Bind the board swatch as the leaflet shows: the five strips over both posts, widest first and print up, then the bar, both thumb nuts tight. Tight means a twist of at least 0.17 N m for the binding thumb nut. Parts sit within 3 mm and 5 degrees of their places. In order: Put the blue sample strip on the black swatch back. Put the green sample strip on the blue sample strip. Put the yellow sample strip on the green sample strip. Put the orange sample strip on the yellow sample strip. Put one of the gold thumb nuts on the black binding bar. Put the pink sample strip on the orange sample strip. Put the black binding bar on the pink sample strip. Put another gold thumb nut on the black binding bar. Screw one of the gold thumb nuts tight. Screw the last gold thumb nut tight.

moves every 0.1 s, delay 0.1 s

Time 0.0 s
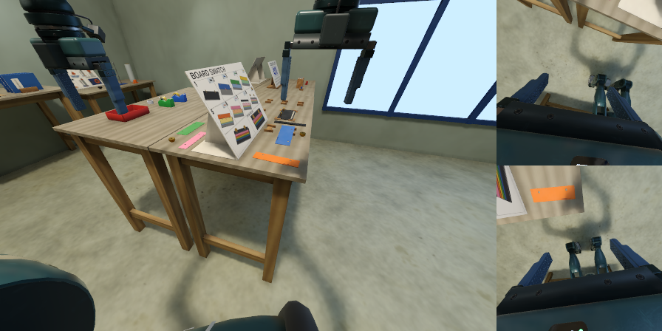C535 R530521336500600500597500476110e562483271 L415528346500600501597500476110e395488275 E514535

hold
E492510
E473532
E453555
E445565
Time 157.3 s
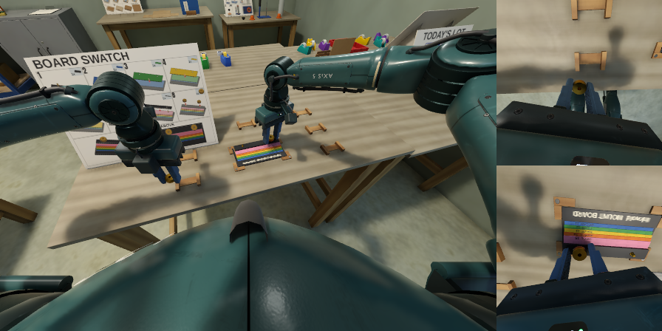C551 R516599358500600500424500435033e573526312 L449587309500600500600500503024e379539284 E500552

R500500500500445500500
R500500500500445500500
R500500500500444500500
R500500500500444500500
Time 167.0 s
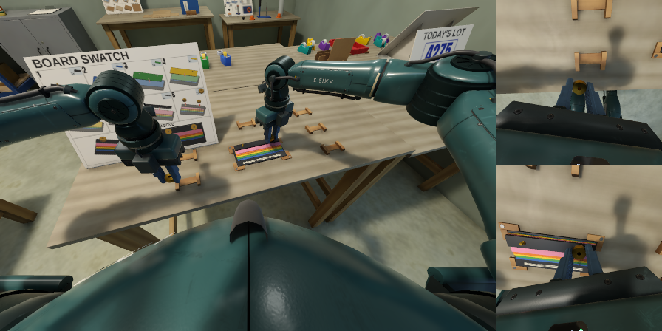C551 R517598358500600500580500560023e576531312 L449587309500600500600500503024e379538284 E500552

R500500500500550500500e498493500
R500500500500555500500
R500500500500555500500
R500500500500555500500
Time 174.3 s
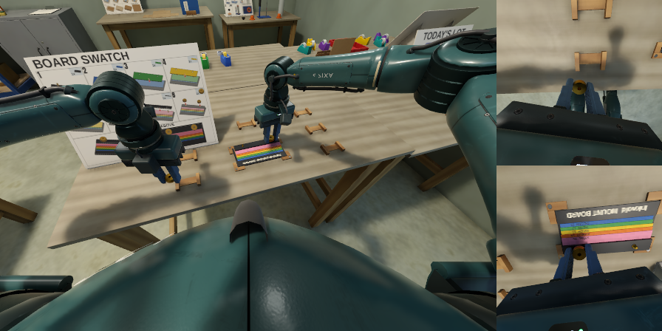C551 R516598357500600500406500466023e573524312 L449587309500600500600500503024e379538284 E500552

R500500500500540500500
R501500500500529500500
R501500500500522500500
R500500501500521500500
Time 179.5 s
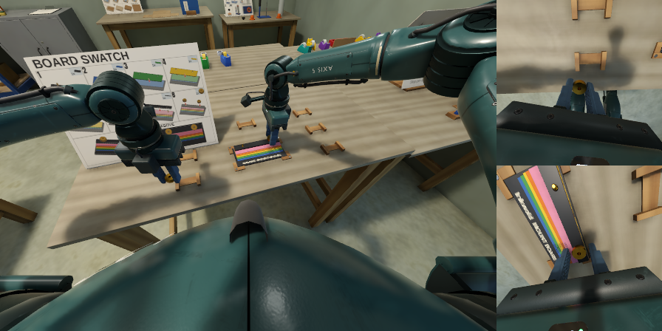C551 R517598358500600500481500598035e570518311 L449587309500600500600500503024e379538284 E500552

hold
R501489499 L507500508500494500500
R505478497 L515501516500488500500
R515473491 L522501523500480501500
R527475483500500500534 L525501527501472501500e524497526
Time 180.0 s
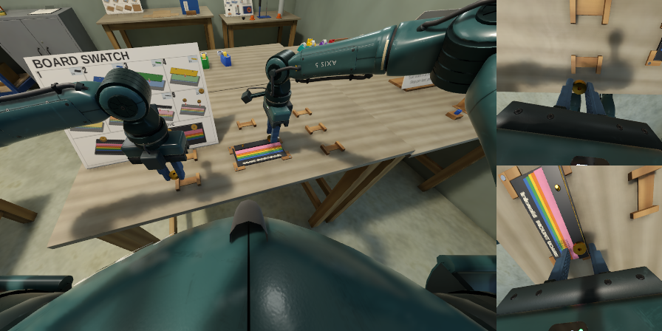C551 R517594357500600500480500598035e572516310 L452587313500600499599500512024e382539288 E500552

R537478477 L526500528501468500500
R542483474 L525500526501467500500
R544487473 L524500525500466500500
R544489472 L523500524500466500500
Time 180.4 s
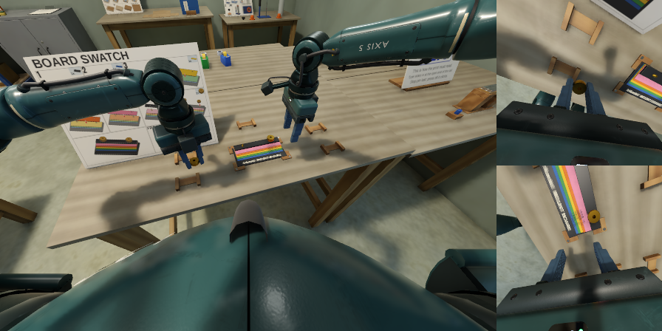C551 R532584348500600501480499598058e588508302 L463588324500600500584501554024e393538298 E500552

R545489472 L522500523501466500500
R545488472 L522501523501466500500
R544489473 L523501524501466500500
R544489472499500500500e538513461 L524501526501466500500e527497513
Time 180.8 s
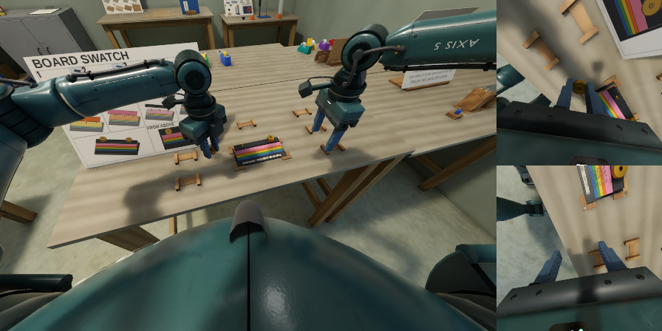C551 R551579336500600501480499598069e606507288 L472588335500600499547501588024e404539306 E500552

R545489472e536518459 L524503527501468500500
R545489473 L524504526501472500500
R544489473 L521508522501478500500
R540490475 L516511516501485500500
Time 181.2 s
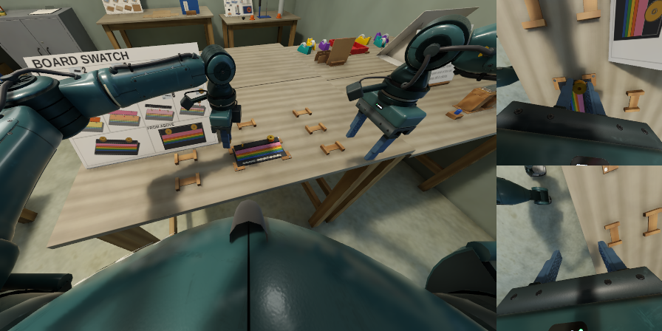C551 R570574325499600501480499598069e622514269 L483589346500600499501501600024e417538311 E500552

R536491478 L509513510
R530492481 L503511504500498499500
R524494485 L500507501
R518495489 L500502500
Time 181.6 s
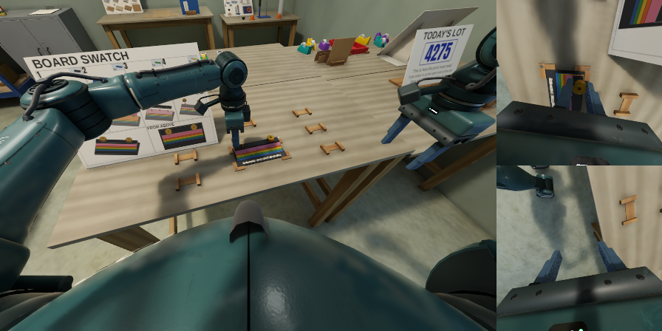C551 R585570315499600501480499598069e630523254 L487594351500600500487500599024e423541313 E500552

R510498495
hold
R501500500
hold
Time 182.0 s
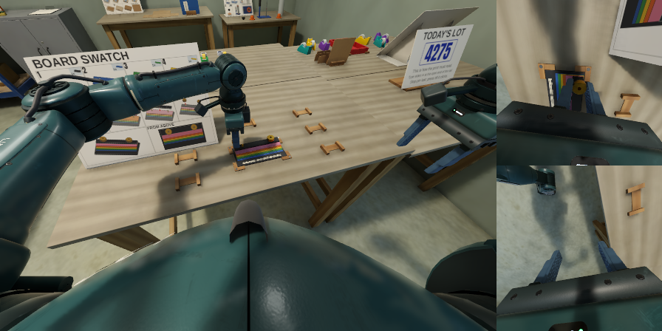C551 R590569312500600500480500598069e631527250 L487595351500600500487500599024e423541313 E500552

hold
hold
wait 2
L508501501
L515502503
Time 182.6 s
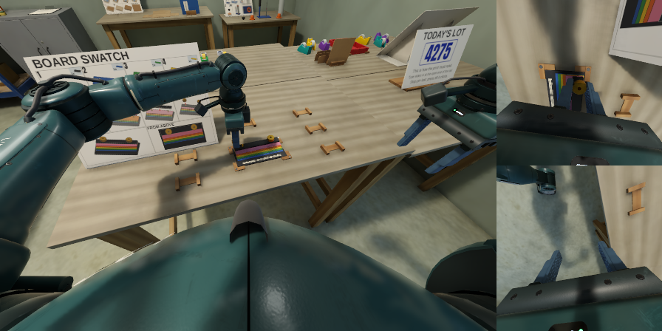C551 R591569312500600500481500598069e631527250 L487594351500600500487500599024e423541313 E500552

L515504502
L509505501501500500500
L504505501
L501504500
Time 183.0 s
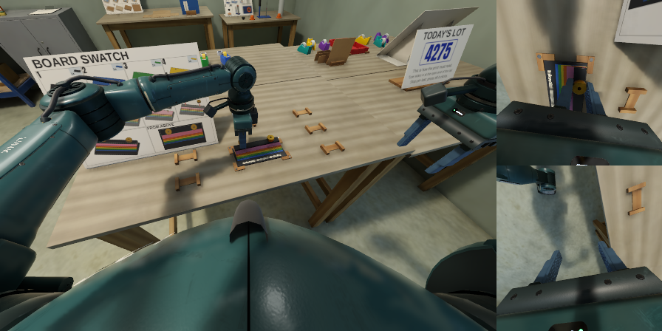C551 R591569312500600500481500598069e631527250 L493596352500600500487500599024e428542314 E500552

L501504500
L500503500
L500502500
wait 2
L500502500500508500500
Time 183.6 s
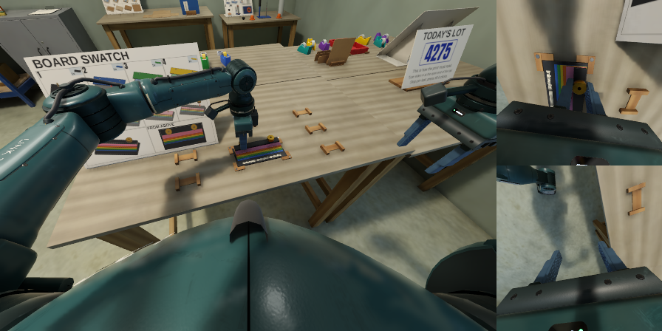C551 R591569312500600500480500598069e631527250 L493597352500600500487500599024e428543314 E500552

L500502500500518500500
L500503500500533500500e500498500
L500503500500546500500
L500502500500552500500
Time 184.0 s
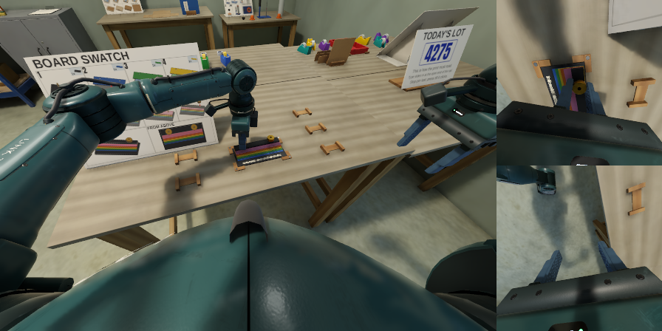C551 R591569312500600500481500598069e631527250 L493598352500600500514499599024e428543314 E500552

L500502500500554500500
L500502501500554500500e501496501
L500502501500554500500
L500502501500554500500
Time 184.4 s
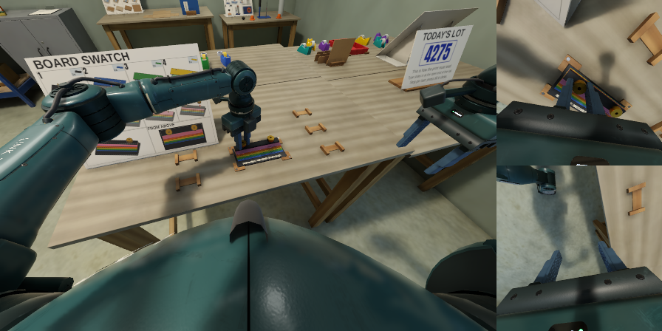C551 R591569312500600500481500598069e631527250 L493598352501600500580499560024e428542314 E500552

L500502501500554500500
L500502501500553500500
L501502501500553500500e501498500
L501502501500554500500
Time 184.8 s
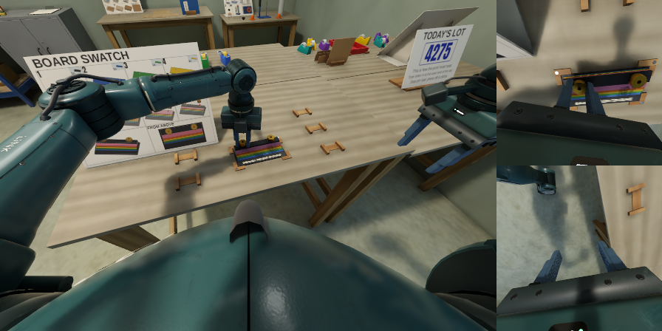C551 R591568312500600500481500598069e631527250 L493597352500600500599500486024e428542314 E500552

L501502501500554500500
L501502501500554500500e501499500
L501502501500554500500
L501502500500554500500
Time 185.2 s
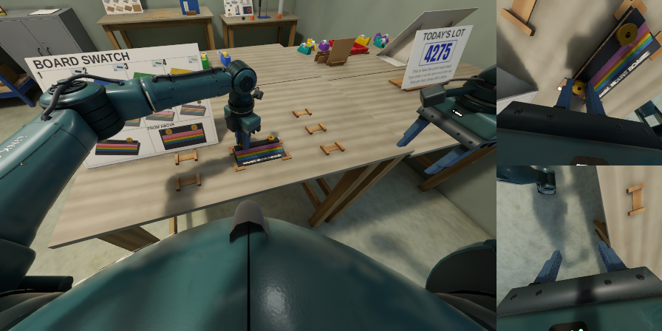C551 R591569312500600500481500598069e631527250 L493598352500600500559500419024e428541314 E500552

L501502500500555499500e501499501
L501502500500554499500
L501502500500554500500
L501502500500555500500
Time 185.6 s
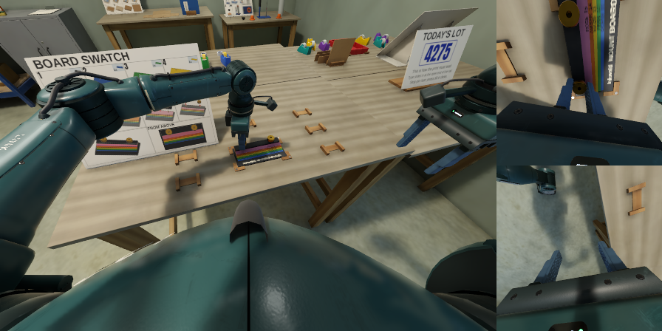C551 R591569312500600500481500598069e631527250 L493598352500600500484500401024e428541314 E500552

L501502500500555500500e500497500
L501502500500554500500
L501502499499554500500
L501502499499555500500
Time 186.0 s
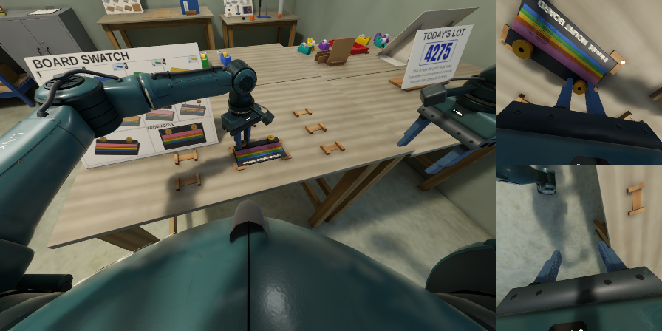C551 R591569312500600500481500598069e631527250 L493598352500600500418500442024e428540314 E500552

L501502499500555500500
L501502499500554500500e500498500
L500502499500554500500
L500502499499554500500
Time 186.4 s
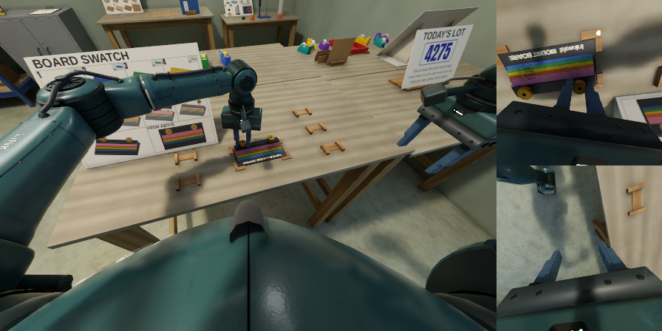C551 R591569312500600500481500598069e631527250 L493598352500600500402500518024e428540314 E500552

L500502499499551500500
L500502499500532500500
L500502500500512500500
hold
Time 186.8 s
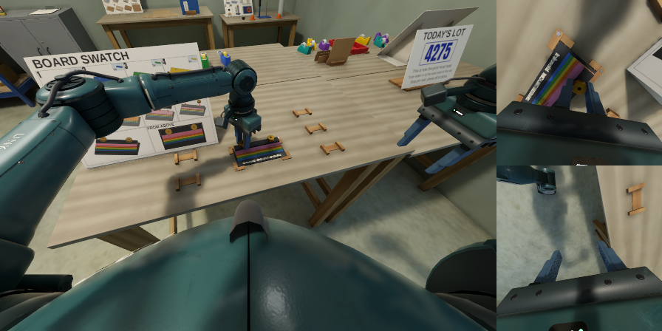C551 R591569312500600500481500598069e631527250 L493598352500600501433499575024e428540314 E500552

hold
L500502500500501500510
L500502500500501500509
hold
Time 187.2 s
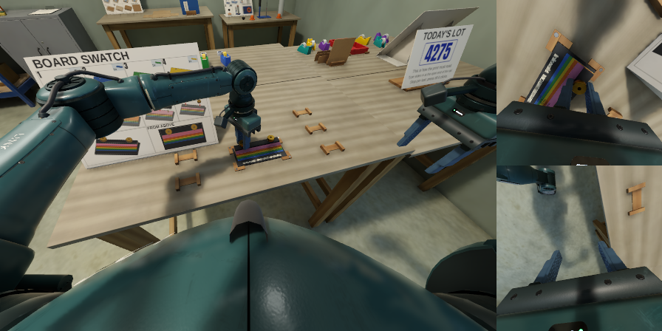C551 R591569312500600500480500598069e631527250 L493598352500600501435500576026e428540314 E500552

hold
L500500499500496500500
L500500500500477500500e500497500
L500500500500456500500
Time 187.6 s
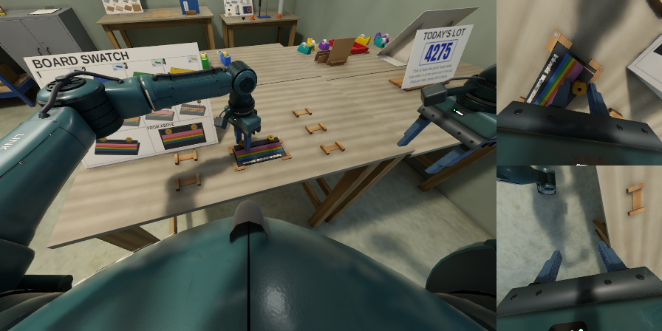C551 R591569312500600500481500598069e631527250 L493598352500600501434500575033e428540314 E500552

L500499500500446500500
L500500500500445500500e500500500
L500500500500445500500
L500500500500444500500
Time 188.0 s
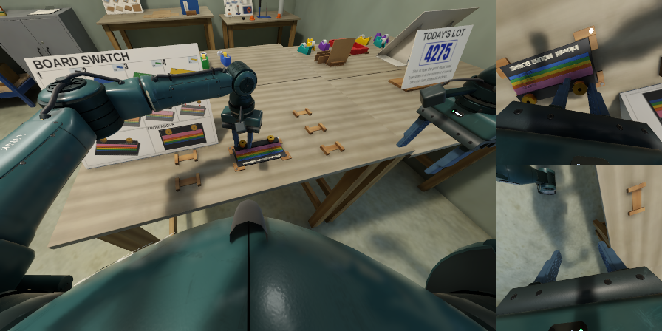C551 R591569312500600500480500598069e631527250 L493598352500600500401500513033e428540314 E500552

L500500500500444500500e500499500
L499500500500444500500
L500500500500444500500
L500500500500444500500
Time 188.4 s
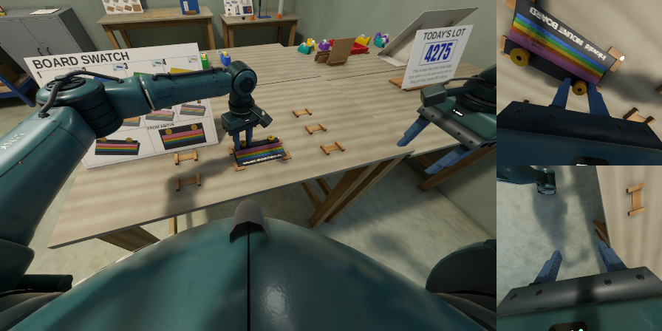C551 R591569312500600500481500598069e631527250 L493598352500600500423500436033e428540314 E500552

L500500500500444500500e502499501
L500500500499445500500
L500500500500444500500
L500500500500444500500e500501500
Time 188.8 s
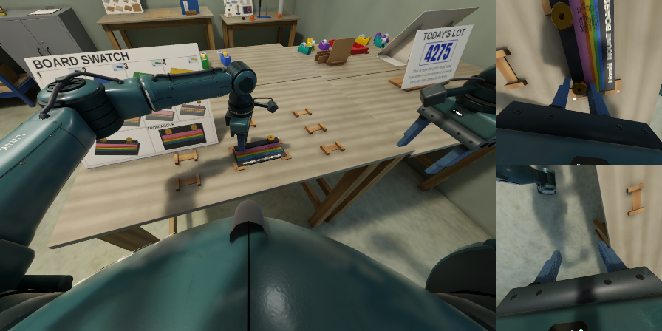C551 R591569312500600500481500598069e631527250 L493598352500600500496500400033e428541314 E500552

L500500500500444500500
L500500500500445500500
L500501500500445500500e500501500
L500500500500444500500
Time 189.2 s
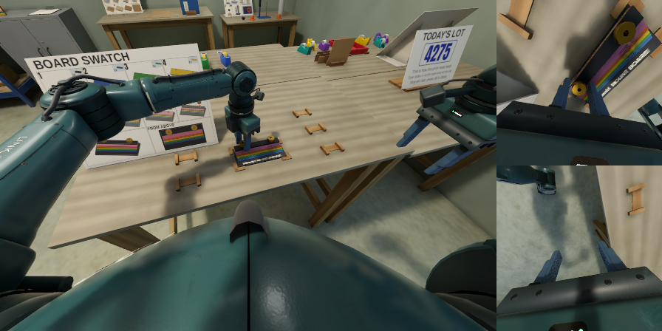C551 R591569312500600500480500598069e631527250 L493599352500600500571500429033e428542314 E500552

L500499500500444500500
L500500500500445500500e500500500
L500500500500444500500
L500500500500445500500
